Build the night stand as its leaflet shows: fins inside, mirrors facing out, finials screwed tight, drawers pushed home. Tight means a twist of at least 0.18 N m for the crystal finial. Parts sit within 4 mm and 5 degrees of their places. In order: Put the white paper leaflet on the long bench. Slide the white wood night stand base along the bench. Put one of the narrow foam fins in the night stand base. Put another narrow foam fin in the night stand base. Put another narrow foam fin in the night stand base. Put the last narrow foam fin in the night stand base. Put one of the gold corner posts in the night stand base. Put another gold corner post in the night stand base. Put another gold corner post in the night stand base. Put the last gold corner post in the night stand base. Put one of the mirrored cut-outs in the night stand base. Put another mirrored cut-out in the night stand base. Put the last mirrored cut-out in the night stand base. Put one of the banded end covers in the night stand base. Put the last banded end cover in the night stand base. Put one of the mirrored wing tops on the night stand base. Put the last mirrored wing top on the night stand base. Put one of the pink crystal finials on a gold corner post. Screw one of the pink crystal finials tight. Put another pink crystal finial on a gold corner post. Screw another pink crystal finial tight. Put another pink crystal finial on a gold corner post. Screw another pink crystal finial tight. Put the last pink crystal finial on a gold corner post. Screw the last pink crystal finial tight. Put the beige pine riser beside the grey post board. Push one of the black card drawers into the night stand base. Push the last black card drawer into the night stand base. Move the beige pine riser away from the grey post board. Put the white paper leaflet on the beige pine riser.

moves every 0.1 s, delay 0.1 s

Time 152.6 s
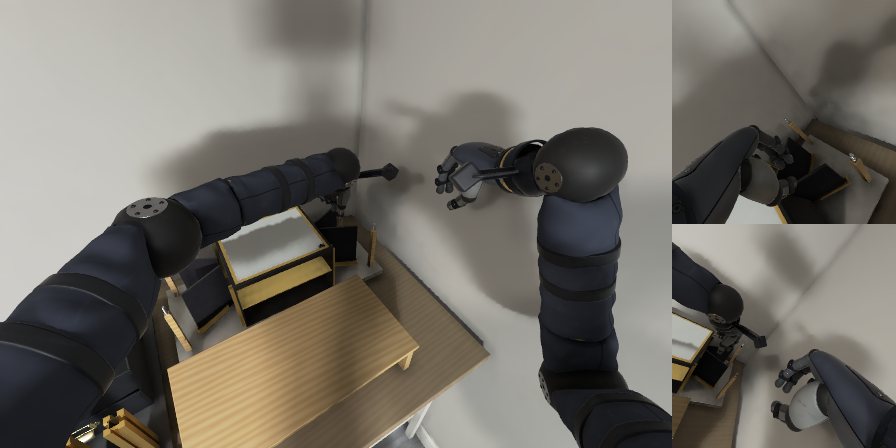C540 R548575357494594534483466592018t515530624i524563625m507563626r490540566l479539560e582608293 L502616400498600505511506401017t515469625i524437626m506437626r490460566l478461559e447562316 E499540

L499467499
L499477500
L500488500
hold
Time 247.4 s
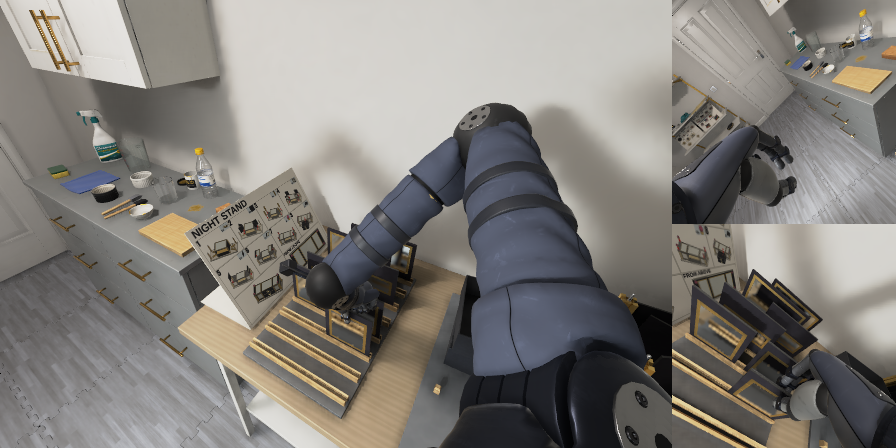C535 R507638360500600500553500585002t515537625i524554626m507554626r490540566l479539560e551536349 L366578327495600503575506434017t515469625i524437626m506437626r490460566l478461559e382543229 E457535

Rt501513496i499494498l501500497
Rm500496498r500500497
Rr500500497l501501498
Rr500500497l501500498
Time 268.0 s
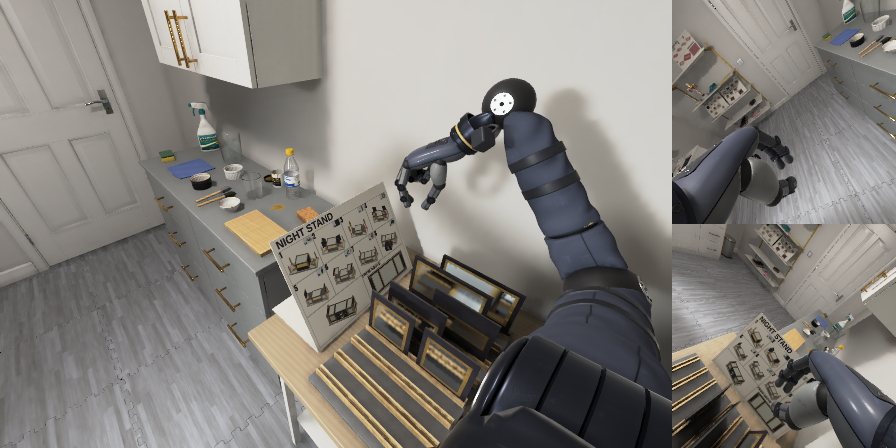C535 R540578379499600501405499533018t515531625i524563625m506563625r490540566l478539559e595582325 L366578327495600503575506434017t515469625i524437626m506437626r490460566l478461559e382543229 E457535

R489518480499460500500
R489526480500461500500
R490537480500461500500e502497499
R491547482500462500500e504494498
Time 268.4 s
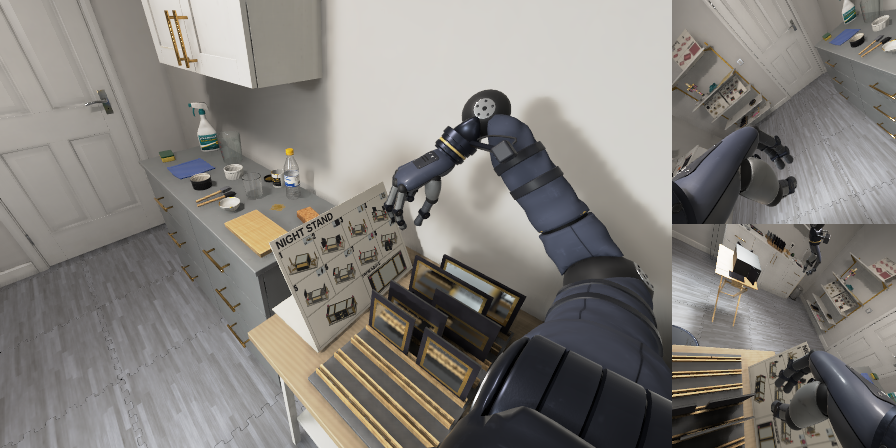C535 R535587370500600501403500474018t515531625i524563625m506563625r490540566l478539559e595580325 L366578327495600503575506434017t515469625i524437626m506437626r490460566l478461559e382543229 E457535

R493556485499468500500e503499497
R495560489499475500500
R497559494500483500500
R499552497501490500500
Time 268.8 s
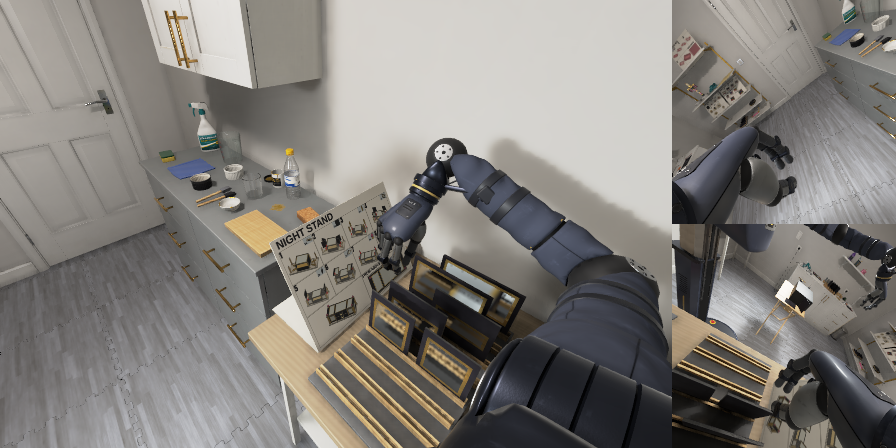C535 R532611364500600499424500435018t515531625i524563625m506563625r490540566l478539559e596581324 L366578327495600503575506434017t515469625i524437626m506437626r490460566l478461559e382543229 E457535

R499539499500495501500
R500526500
R500513500
R500505499
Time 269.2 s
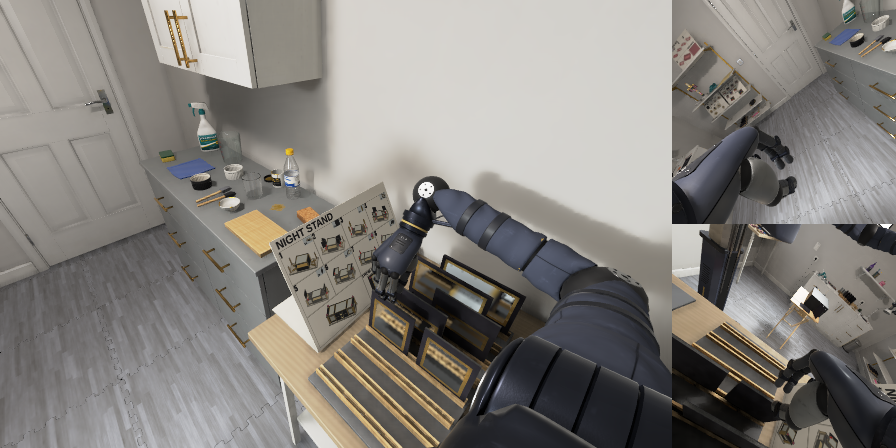C535 R532626364500600499428499430018t515531625i524563625m506563625r490540566l478539559e595585323 L366578327495600503575506434017t515469625i524437626m506437626r490460566l478461559e382543229 E457535

hold
hold
hold
hold
R499507500
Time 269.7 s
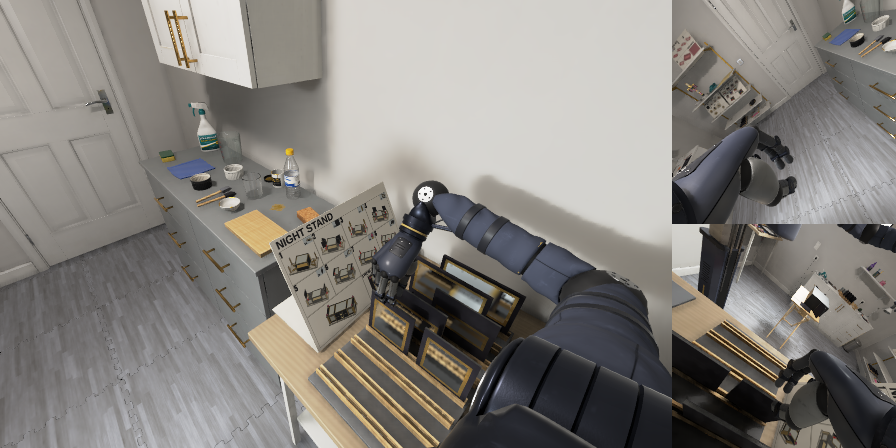C535 R532627364500600500428499431018t515531625i524563625m506563625r490540566l478539559e595586323 L366578327495600503575506434017t515469625i524437626m506437626r490460566l478461559e382543229 E457535

R499515500501500499500e500502499
R500520500e500504498
R500521500e499506498
R500520500
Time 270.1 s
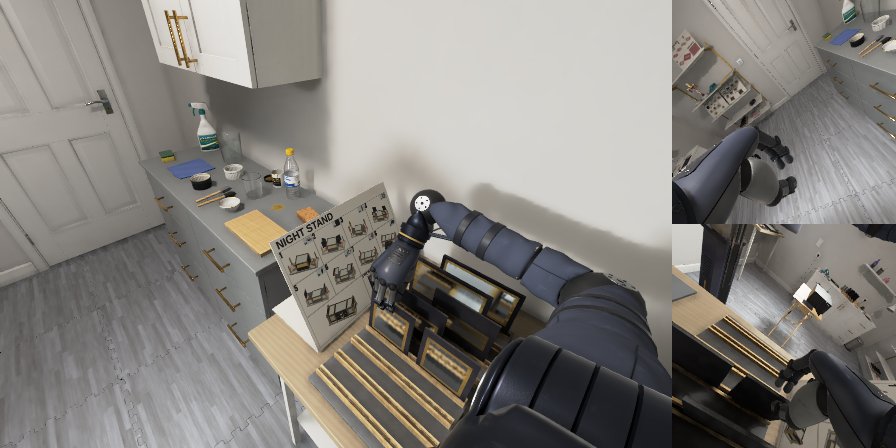C535 R532635364501600500428501431018t515531625i524563625m506563625r490540566l478539559e594588323 L366578327495600503575506434017t515469625i524437626m506437626r490460566l478461559e382543229 E457535

R500517500
R500510500
hold
hold
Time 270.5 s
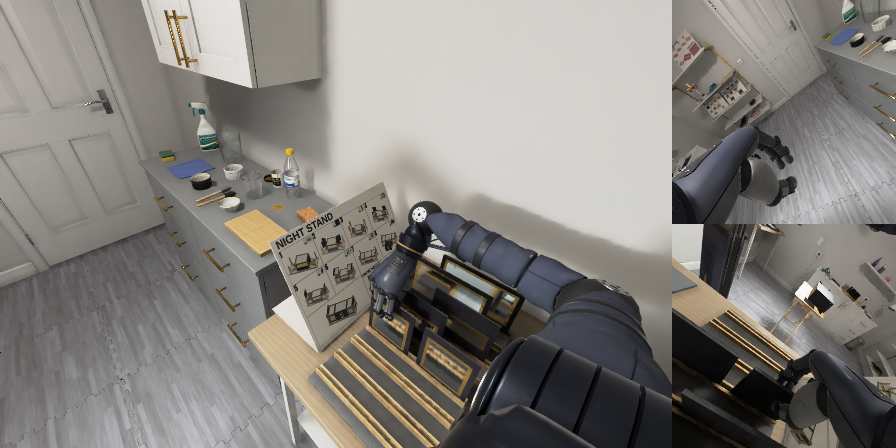C535 R532639364500600500428501431018t515531625i524563625m506563625r490540566l478539559e594589322 L366578327495600503575506434017t515469625i524437626m506437626r490460566l478461559e382543229 E457535

Rt500505500i499496500m500496500
Rt500506500
Rt500506500i500495500m500495500
Rt500506500i500495500m500495500
Rt500505500i500495500m500495500
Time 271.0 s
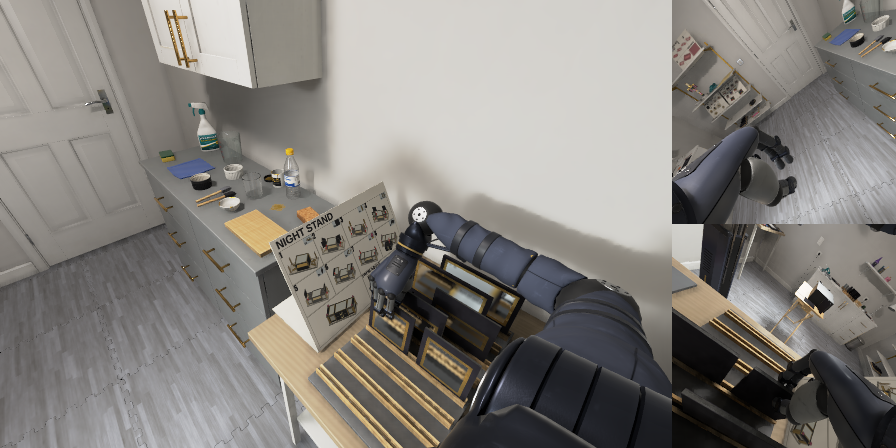C535 R532639364500600500428501431005t515538625i524558625m506557625r490540566l478539559e594589322 L366578327495600503575506434017t515469625i524437626m506437626r490460566l478461559e382543229 E457535

Rt500506500i500495500m500495500
Rt500504499i500499500m500499500
Rt501508497i499498499m500498499r500500499l501500499
Rt501512495i499496498m500497497r500500497l501500497
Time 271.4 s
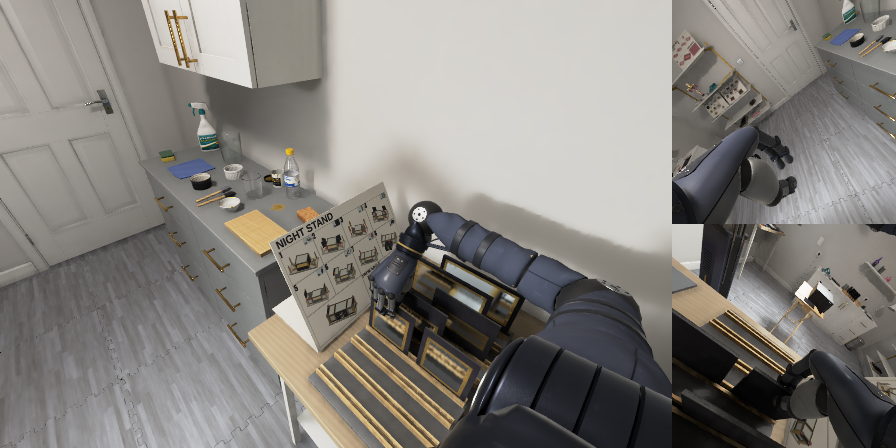C535 R532639364500600500428501431002t515539625i524556626m506556626r490540566l479539559e594589322 L366578327495600503575506434017t515469625i524437626m506437626r490460566l478461559e382543229 E457535

Rt501510496m500496497
Rt501510497i499494498m500495498r500500497l501500497
Rr500500497
Rr500500497l500500498
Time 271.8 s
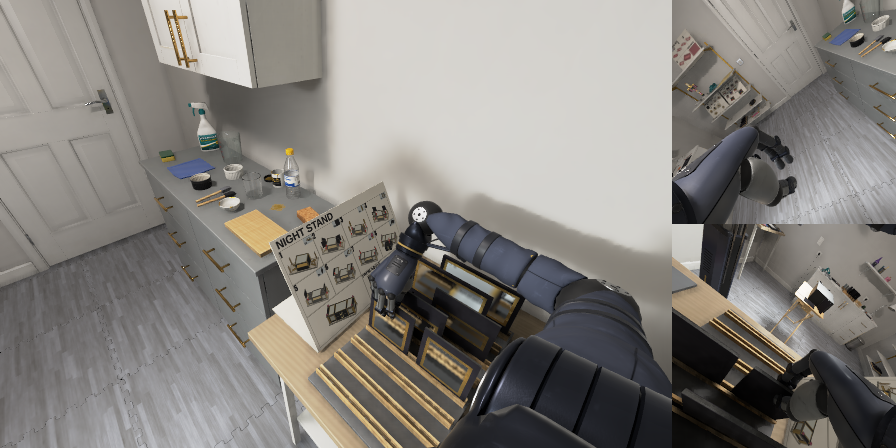C535 R532639364500600500428501431001t515540625i524556626m506556625r490540562l479539556e594589322 L366578327495600503575506434017t515469625i524437626m506437626r490460566l478461559e382543229 E457535

hold
Rr500500497l500500498
R500496500
R500488499r500501498l500501498
R500477499
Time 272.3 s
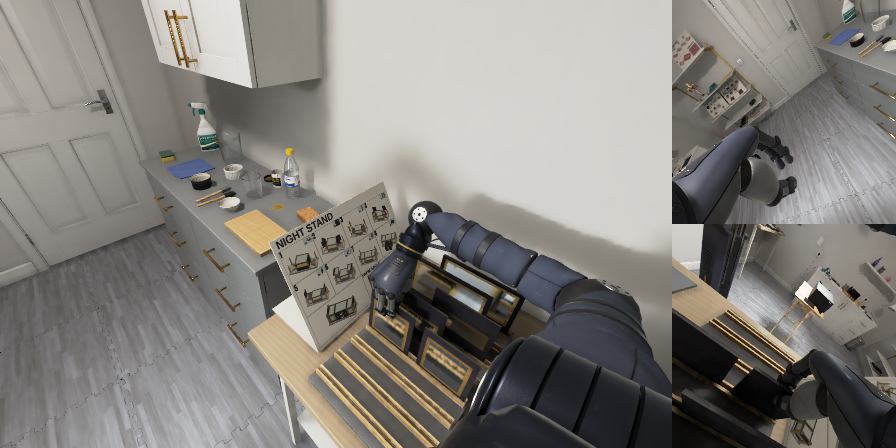C535 R532638364500600500428501431001t515540625i524556626m506556625r491540558l479540553e594589322 L366578326495600503575506434017t515469625i524437626m506437626r490460566l478461559e382543229 E457535

R500465500
R500455500r499501499l500501499
R499448500
R499444499
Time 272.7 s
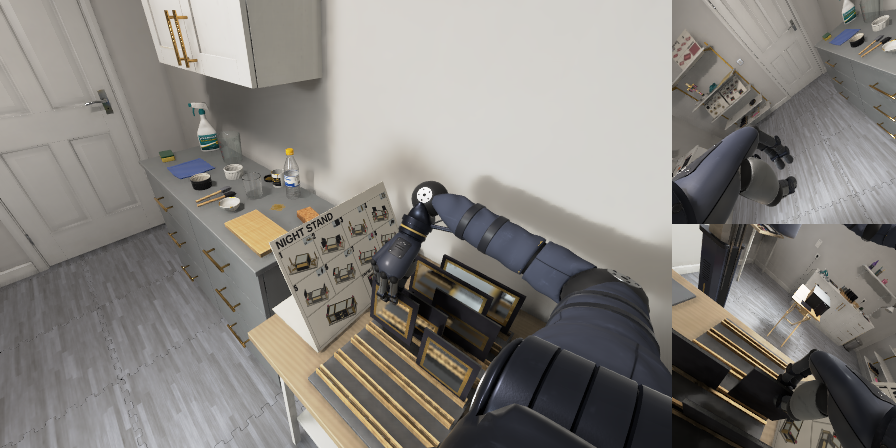C535 R532622364500600501428501431001t515540625i524555626m506556626r490541557l478541552e595582324 L366578327495600503575506434017t515469625i524437626m506437626r490460566l478461559e382543229 E457535

R500443499r500501499l500501499e501474509
R500443500e501470509
R500443500499501500500e500467509
R500446500
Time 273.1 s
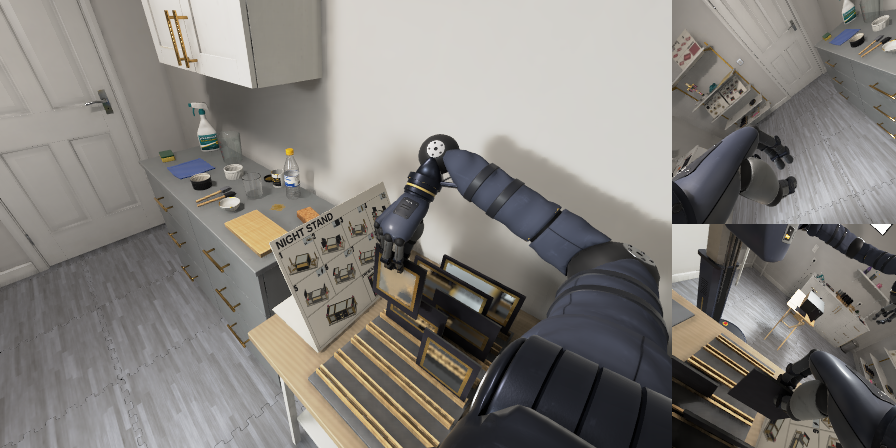C535 R532597364500600501428501431001t515540625i524555626m506556626r490542556l478542551e595570328 L366578327495600503575506434017t515469625i524437626m506437626r490460566l478461559e382543229 E457535

R500452500
R500461500
R500472499
R500484499
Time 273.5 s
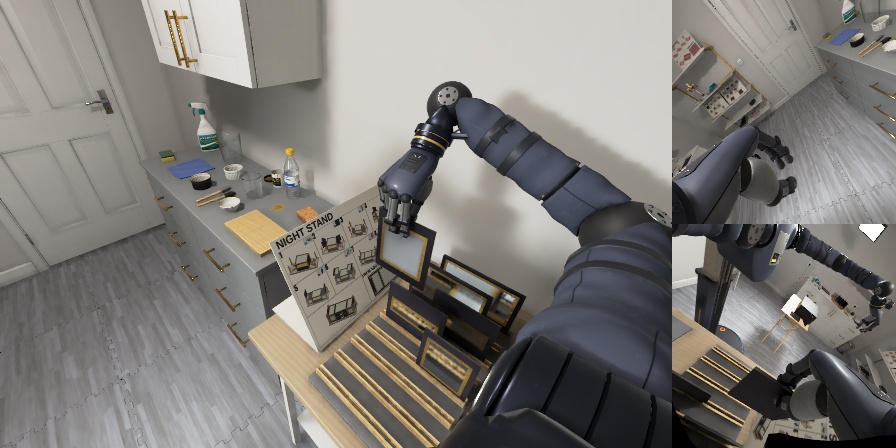C535 R532578364500600500427500431001t515540625i524555626m506556626r490542556l478542551e595557330 L366578327495600503575506434017t515469625i524437626m506437626r490460566l478461559e382543229 E457535

R500494500
hold
hold
hold
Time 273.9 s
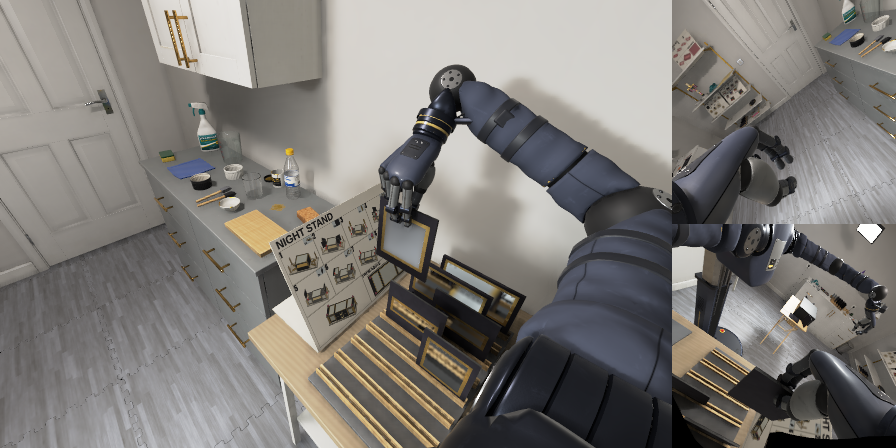C535 R532576364500600500427500431001t515540625i524555626m506556626r490542556l478542551e595556330 L366578327495600503575506434017t515469625i524437626m506437626r490460566l478461559e382543229 E457535

hold
hold
B493500500
B482500500
B470500501
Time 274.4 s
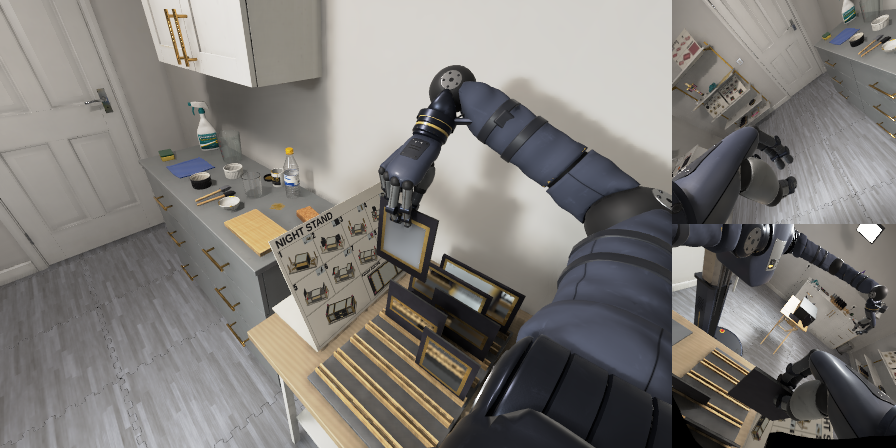C535 R532576364501600499427500431001t515540625i524555626m506556626r490542556l478542551e596556328 L366579326495600502575505434017t515469625i524437626m506437626r490460566l478461559e383543227 E457535

B458500501
B448500501
B441500501
B437500501
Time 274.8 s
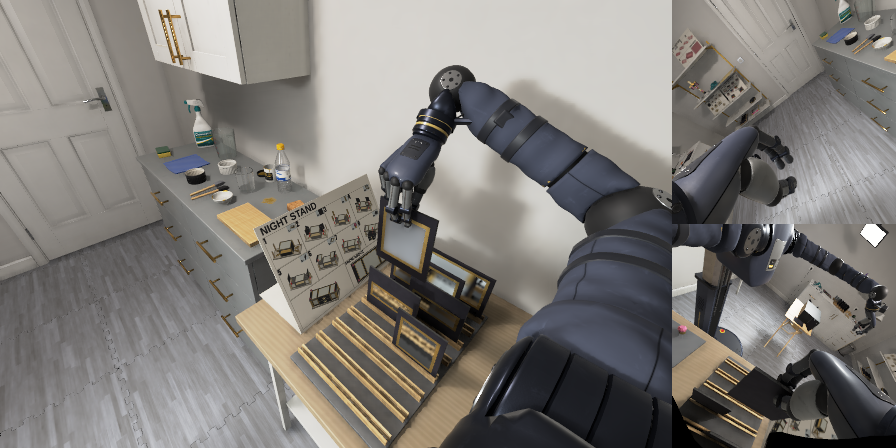C535 R532576364500600500427500431001t515540625i524555626m506556626r490542556l478542551e593556332 L366578327495600502575505434017t515469625i524437626m506437626r490460566l478461559e380543231 E457535

B436500501
B437500501
B440500501
B447500501
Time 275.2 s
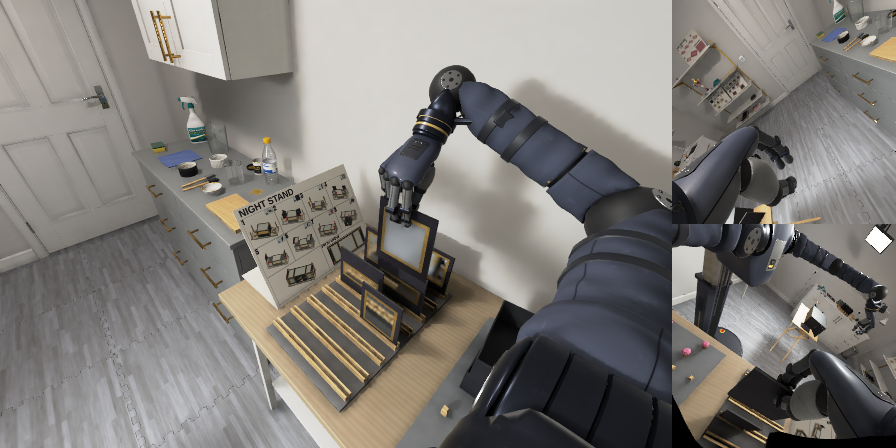C535 R532576364500600500427500431001t515540625i524555626m506556626r490542556l478542551e594556330 L366578327495600503575506434017t515469625i524437626m506437626r490460566l478461559e381543229 E457535

B456500501
B466500500
B478500500
B491500499
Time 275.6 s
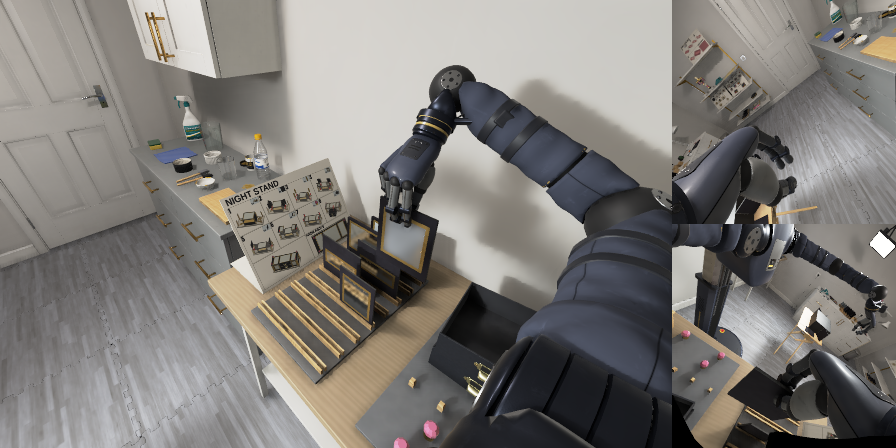C534 R531575364500600500427500431001t515540625i524555626m506556626r490542556l478542551e594556331 L365577327494600503575506434017t515469625i524437626m506437626r490460566l478461559e381543229 E457535

B499500495
B501500487
Rt502510497i499495498m499494497r500501500 B500500478
R503499499 L503499500 B500500468
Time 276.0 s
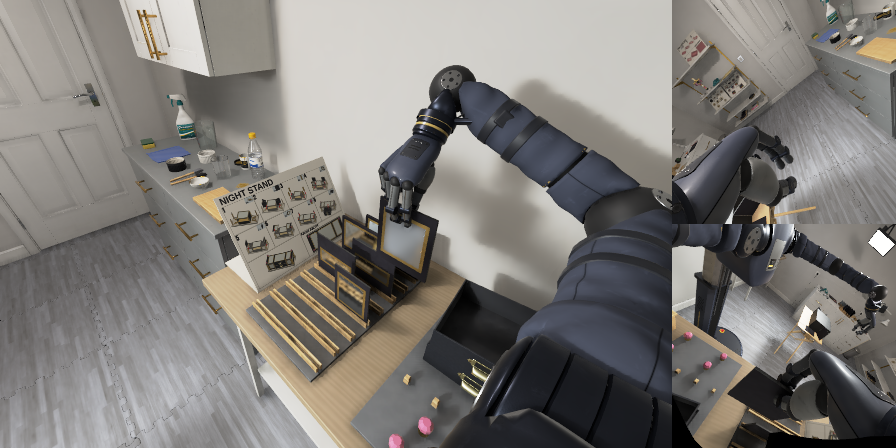C535 R532576364501600500427500431000t515540625i524555625m506556625r490542556l478542551e596556329 L366578326495600502575505434017t515469625i524437626m506437626r490460566l478461559e383543228 E457535

B500500459
R503500499 B500500451
L500500502 B500500444
B500500438
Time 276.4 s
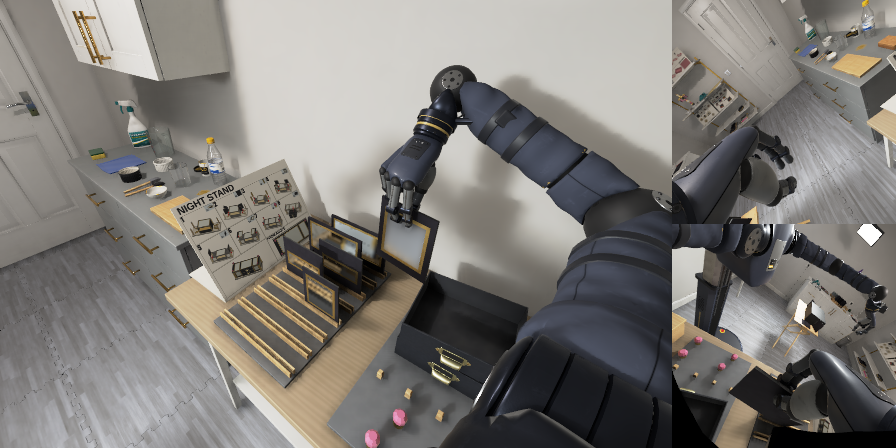C535 R532576364500600500427500431000t515540625i524555625m506555625r490543556l478542551e595557330 L366578327495600503575506434017t515469625i524437626m506437626r490460566l478461559e382543229 E457535

B500500432
R502499499 L502499499 B500500427
B500500423
B500500420
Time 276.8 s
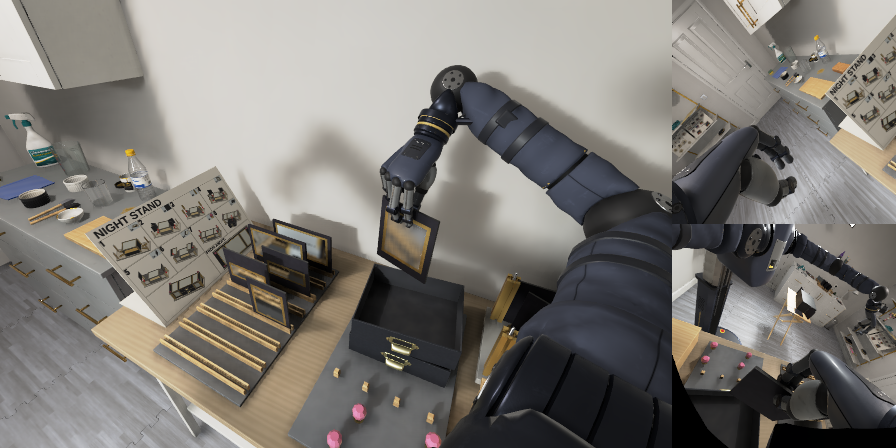C535 R532576364500600500427500431000t515540625i524555625m506555625r490543556l478542551e595557330 L366578327495600503575506434017t515469625i524437626m506437626r490460566l478461559e382543229 E457535

L500500500 B500500418
B500500417
B500500417
B500500418
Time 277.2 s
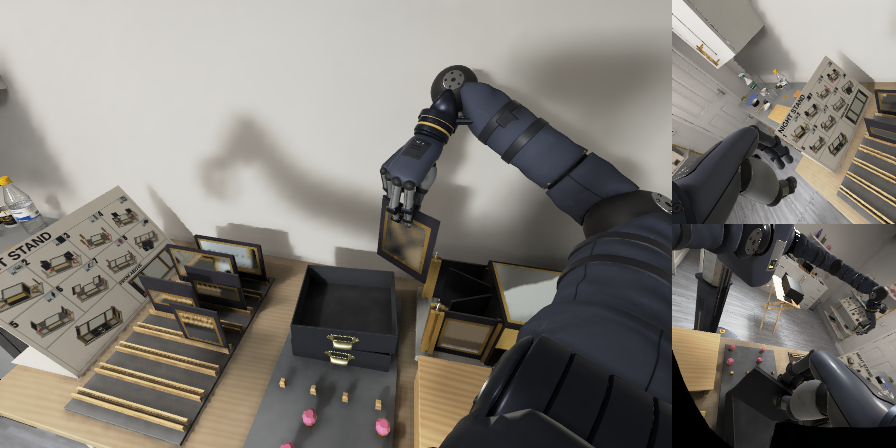C535 R532576364500600500427500431000t515540625i524555625m506555625r490543556l478542551e595557330 L366578327495600502575505434017t515469625i524437626m506437626r490460566l478461559e382543229 E457535

B500500421
B500500425
B500500429
B500500434
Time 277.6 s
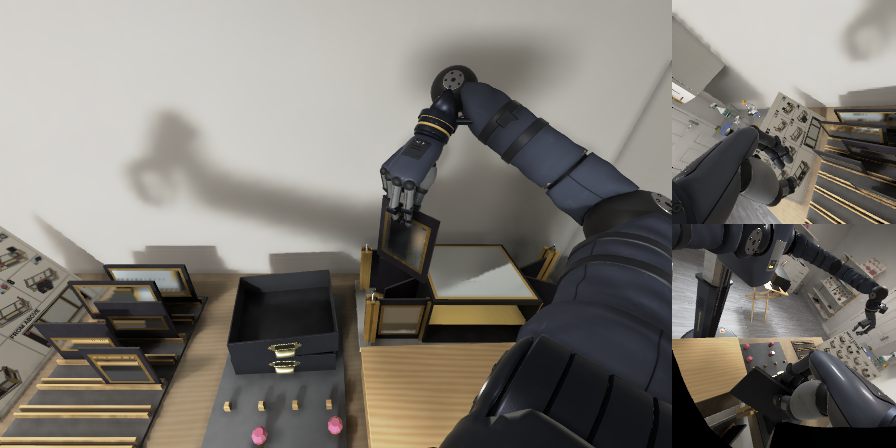C535 R532576364500600500427500431000t515540625i524555625m506555625r490543556l478542551e595557330 L366578327495600502575506434017t515469625i524437626m506437626r490460566l478461559e382543229 E457535

B500500441
B500500448
R499500500 L499500499 B500500456
L498500498 B500500464
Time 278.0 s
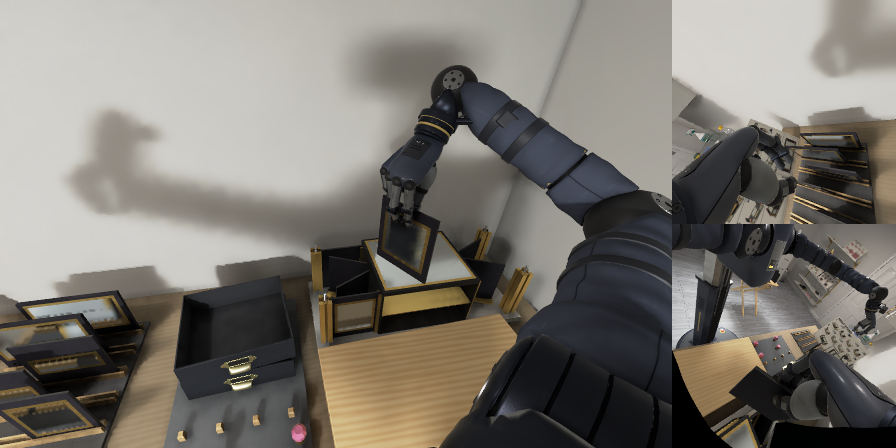C535 R532576364500600500427500431000t515540625i524555625m506555625r490543556l478542551e595557330 L366578327495600502575506434017t515469625i524437626m506437626r490460566l478461559e382543229 E457535

B500500473
R498499499 B500500482
L499500499 B500500491
L499500498
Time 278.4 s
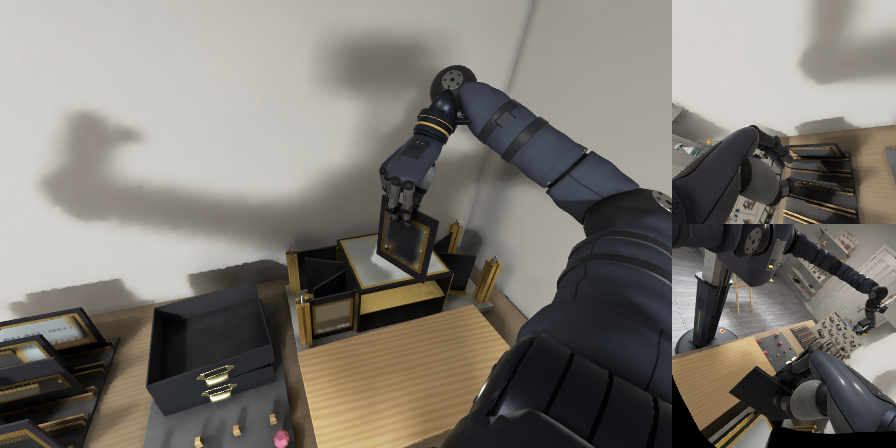C535 R532576364500600500427500431000t515540625i524555625m506555625r490543556l478542551e595556330 L366578327495600502575506434017t515469625i524437626m506437626r490460566l478461559e382543229 E457535

hold
Rt501510497m500496498
hold
R500500500
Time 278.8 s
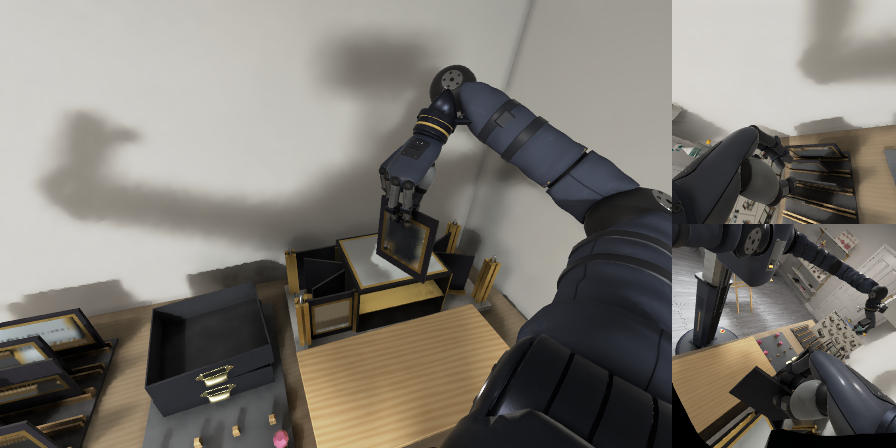C535 R532575364500600500427500431001t515540625i524555625m506556625r490543556l478542551e595556330 L366578326495600503575506434017t515469625i524437626m506437626r490460566l478461559e382543229 E457535

hold
hold
R500491499
R500481500
R500470500
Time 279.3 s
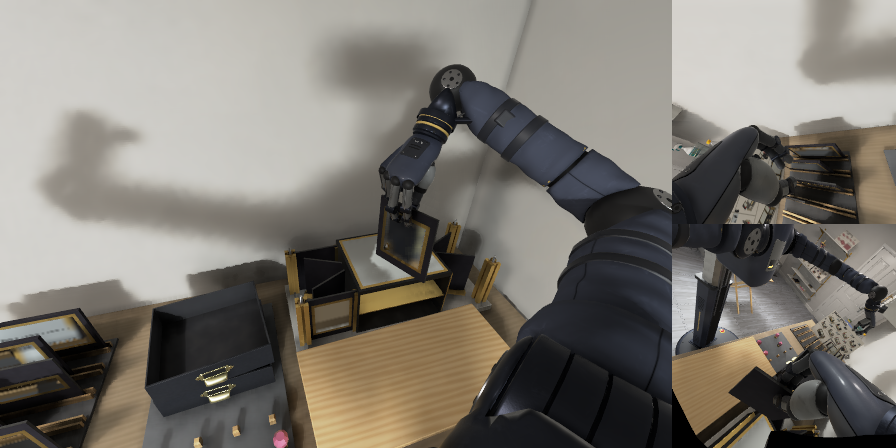C535 R532574364500600500427500431001t515540625i524555625m506556625r490543556l478542551e595555330 L366578326495600503575506434017t515469625i524437626m506437626r490460566l478461559e382543228 E457535

R500465499
R500468499
R499477499
R499488500
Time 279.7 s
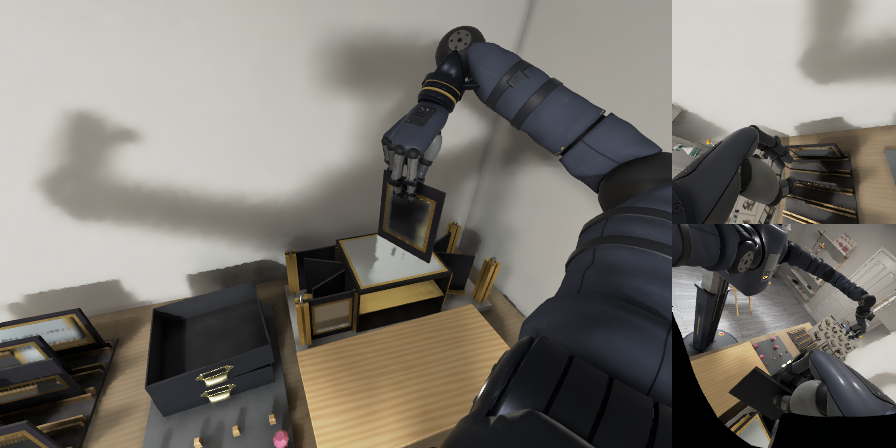C535 R532560364500600500427500431001t515540625i524555625m506556625r490543556l478542551e593541330 L366578326495600503575506434017t515469625i524437626m506437626r490460566l478461559e382543229 E457535

hold
hold
R501500500
hold
